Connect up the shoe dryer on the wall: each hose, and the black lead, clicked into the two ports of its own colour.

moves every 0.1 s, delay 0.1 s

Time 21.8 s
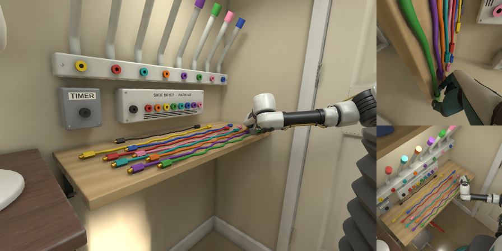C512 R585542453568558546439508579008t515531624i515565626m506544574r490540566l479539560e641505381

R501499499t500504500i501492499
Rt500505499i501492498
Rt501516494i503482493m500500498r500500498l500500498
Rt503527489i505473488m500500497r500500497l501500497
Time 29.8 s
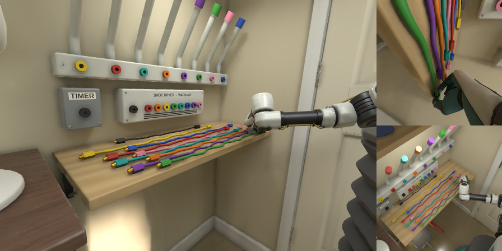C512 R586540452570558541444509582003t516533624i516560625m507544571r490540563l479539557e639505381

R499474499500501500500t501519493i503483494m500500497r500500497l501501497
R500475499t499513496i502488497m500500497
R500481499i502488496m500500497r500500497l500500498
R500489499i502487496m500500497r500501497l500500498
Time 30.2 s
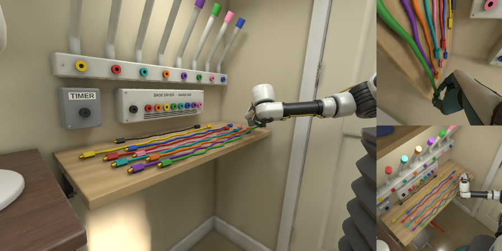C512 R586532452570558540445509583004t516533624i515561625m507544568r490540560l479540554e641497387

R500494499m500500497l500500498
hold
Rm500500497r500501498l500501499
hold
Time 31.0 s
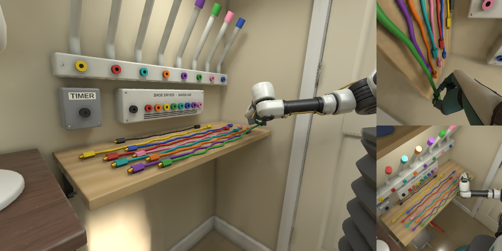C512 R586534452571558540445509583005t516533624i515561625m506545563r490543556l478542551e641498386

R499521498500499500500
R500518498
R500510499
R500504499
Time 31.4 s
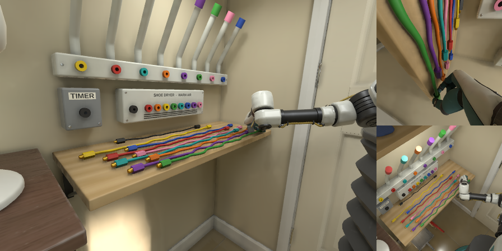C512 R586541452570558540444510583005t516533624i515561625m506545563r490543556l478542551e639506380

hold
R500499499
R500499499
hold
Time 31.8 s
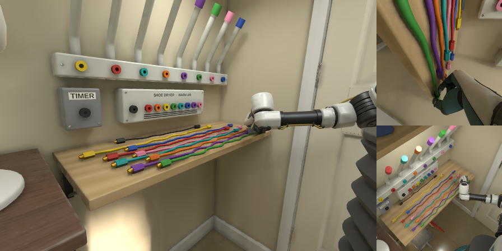C512 R586541452570558541444510583005t515533624i515561625m506545563r490543556l478542551e639507380

hold
Rt500507498i501493498
Rt501500500i500499500
Rt500498500i500502500
Rt500496500i500504500
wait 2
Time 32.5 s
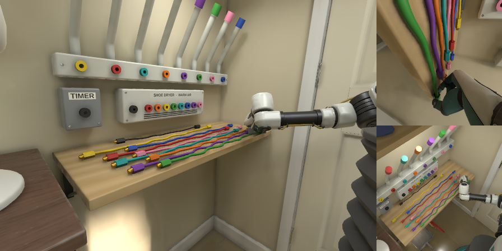C512 R586541452570558541444509583010t515529624i515563625m506545563r490543556l478542551e639507380

hold
Ri499503500
R500496499
R500492499
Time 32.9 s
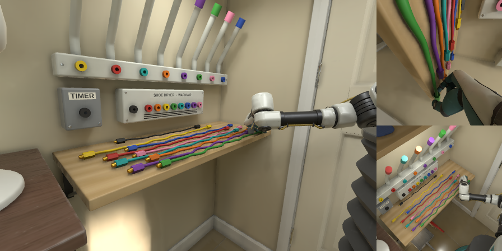C512 R586541452570559541444509583011t515529624i515565625m506545563r490543556l478542551e639506380

R499485498m500500501r500500501l500500501
R497478497i500499500m500499505r500499502l500499504
R495476496m500499504r500498506l500499503
R496480496m500499507r500499504l501498505
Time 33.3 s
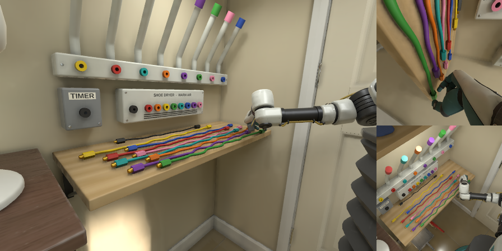C512 R585535451570558541444509582012t515528624i515567625m506544566r490541559l478541554e640502384

R497487497l500500503
R499492498m500501504r500500502l500500503
Rm500501503l500500502
Rm500500502r500500502
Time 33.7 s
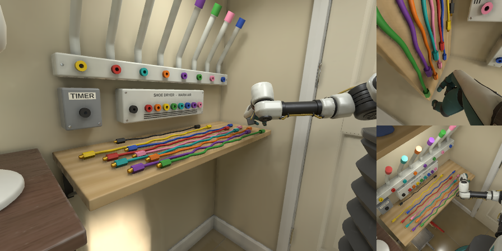C512 R584532451570559541444510583011t515528624i515566625m506544571r490541562l478540557e640500385

Rm500500502r500500502
Rm500500502r500500502l501500501
Rr500500502
R500499499
R502502499500498500500r500499501l500499501
R504507500500496500500
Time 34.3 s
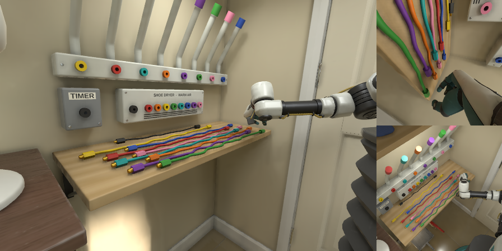C512 R585533451570559541444510582011t515528624i515566625m506544574r490541566l479540559e640499385

R507516500500494500500
R508522499500494500500
R506521499
R502515499500498500500
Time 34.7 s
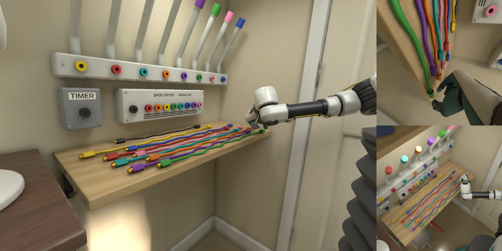C512 R587540451567558545439510578011t515528624i515566625m506544574r490540566l478539560e645497384

R499508499
hold
hold
hold
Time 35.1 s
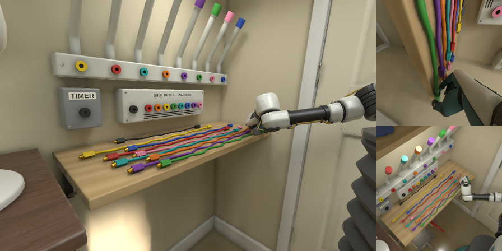C512 R587542451567558546438509578011t515528624i515566625m506544574r490540566l478539560e644500382

R500500499t500504500i501495500
hold
R501499499t500504500i501494500
Rt500504500i501493499
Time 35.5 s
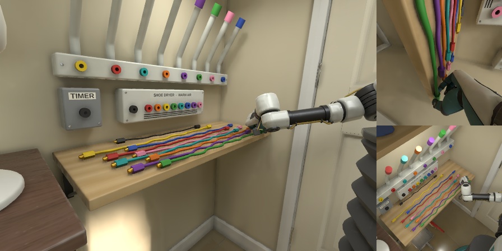C512 R587541451567558546438509578007t515532624i515564626m506544574r490540566l478539560e644500383

Rt500499500i501496499
R501499499500500500500t501511497i502487496m500500499r500500499l500500499
R501495499t502522492i504477491m500500497r500500497l501500497
R500490499t503530486i506470486
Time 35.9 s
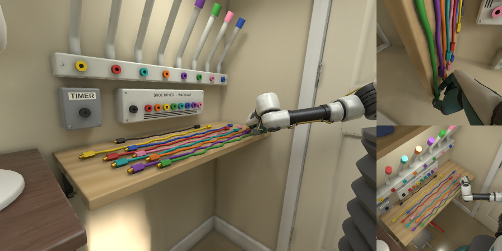C512 R587541451567558546438509578004t516533624i515561625m506544573r490540565l479539559e645499383

R500483499t503526489i505475489m500500497r500500497l501501497
R500479500t501518494i503482494m500500497r500500497l501501497
R500479499t500512496i502487496m500500497r500500497e499435532
R499485498m500500497r500500497l500500498e496449524
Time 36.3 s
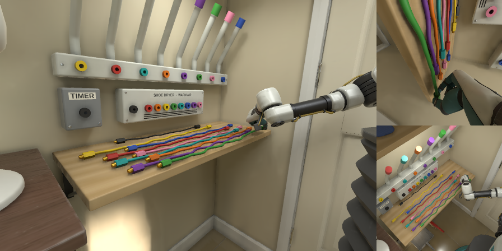C512 R587535451567558547438509578004t516534624i515561625m506544569r490540561l479540555e646483391

R498493497m500500497r500500497l500500498e496476511
Rt500513496m500500497l500500498e499498501
Rm500500497r500501498l500501498
Rm500500497
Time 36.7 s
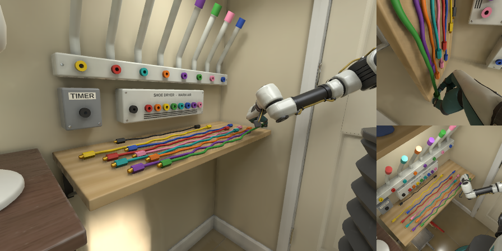C512 R587534451567558546438509578004t516533624i515561625m507544565r491540558l479540552e645477394

hold
Rm500501498r499501499l500501499
R497495498t501518494i503483494e501515494
R492491496i503482493r499501499
R482484492499496499500t501519493i503481493r500502499
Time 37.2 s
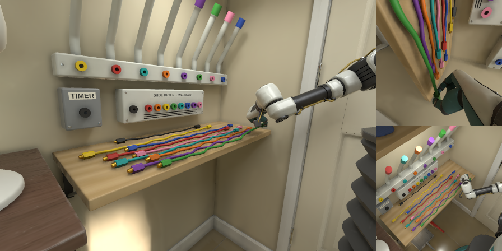C512 R586533451567558546438509578004t516534624i515561625m507545563r490541556l478542551e645483392

R472477488499490499500
R463471484498484498500
R460472482497481498500
R460475481497479498500
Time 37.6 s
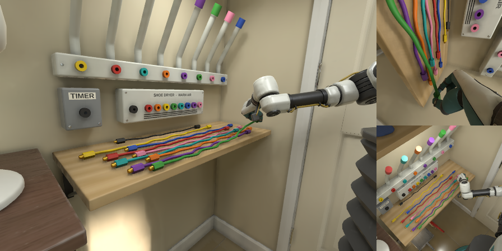C512 R575525447561558554428512569004t516534624i515561625m507545563r490543556l478542551e641492390

R462478482497479498500
R464481482497479498500
R465483483497479498500
R466485483497478498500
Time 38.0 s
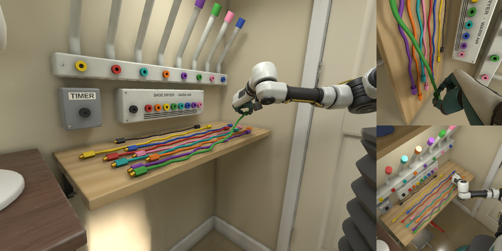C512 R561518441546560566413517546004t516534624i515561625m507545563r490543556l478542551e636498388

R467487483497478498500
R467489483497478498500t501523491i504477491
R467489483497478498500t502527489i505474489
R467490484497478498500t503531486i506470486
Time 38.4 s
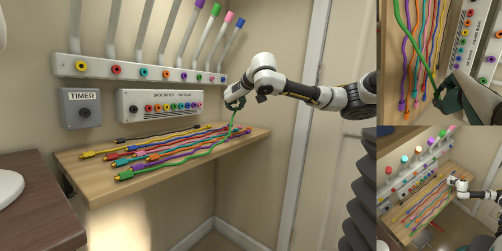C512 R548514436528561574404521520004t516534624i515560625m507545563r490543556l478542551e630503387

R467490484497479498500t503534483i507467483
R467492485496479498500t504537481i508464480
R466493485496479498500t504538479i508462478
R466493486497479497500
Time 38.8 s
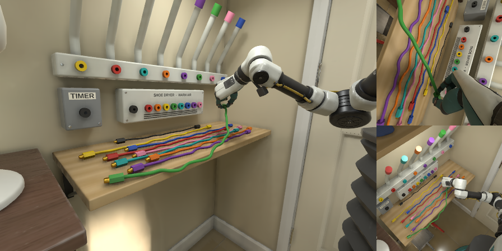C512 R535511431510564576403524492003t516535624i516560625m507545563r490543556l478542551e620508385

R464494485497478498500
R463495486497478498500
R462496487496479498500
R459496488496479497500
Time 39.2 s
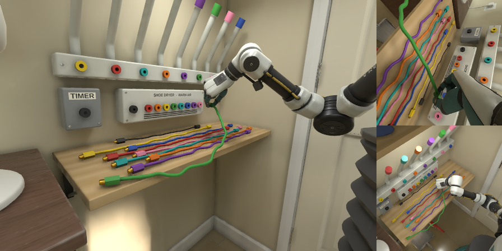C512 R521510427491567574410526465002t516535623i516561625m507545563r490543556l478542551e606513381

R455497489497479498500
R453500492497479498500
R453502495497481498500t502530486i506468484
R461502499498485498500t500522491i505475489m500500499r500501499l500501499
